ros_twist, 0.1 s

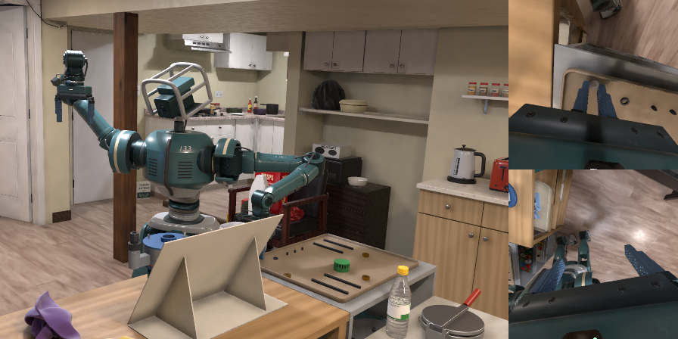R 297 -292 467, 0 0 -100, 0 -100 0, 110. L 247 386 24, 0 -1 -100, -85 52 -1, 16. Base. Camera 1947 684 652, -97 -19 -18, -20 98 5

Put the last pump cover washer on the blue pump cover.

right_twist: {linear: {x: 0.000, y: 0.000, z: 0.000}, angular: {x: 0.00, y: 0.00, z: 0.00}}
right_gripper: {position: 0.110}
left_twist: {linear: {x: 0.102, y: -0.078, z: 0.157}, angular: {x: 0.00, y: 0.00, z: 0.00}}
left_gripper: {position: 0.010}
cmd_vel: {linear: {x: 0.000, y: 0.000}, angular: {z: 0.00}}
